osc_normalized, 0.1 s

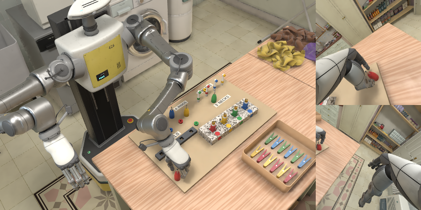R 553 -454 249, 0 0 -100, 99 -16 0, 104, tips 9 -10 133, 25 112 135, 7 113 135, -11 113 131. L 734 -156 62, 0 0 -100, -100 -8 0, 21, tips 14 -25 134, 16 -77 136, 6 -47 80, -11 -44 71. Base. Camera 1128 -572 1076, -51 45 -73, 70 71 -6

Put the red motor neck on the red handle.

[0.000, 0.000, 0.000, 0.000, 0.000, 0.000, -1.00, 0.000, 0.000, 0.000, 0.000, 0.000, 0.000, 0.000, 0.000, 0.000, 0.000, 0.000, 0.000, 0.005, 0.000, -0.048, 0.000, 0.000, 0.000, 0.60, 0.000, 0.000, 0.000, 0.000, 0.000, 0.000, 0.000, 0.000, 0.000, 0.000, 0.000, 0.000, 0.000, 0.000, 0.000]
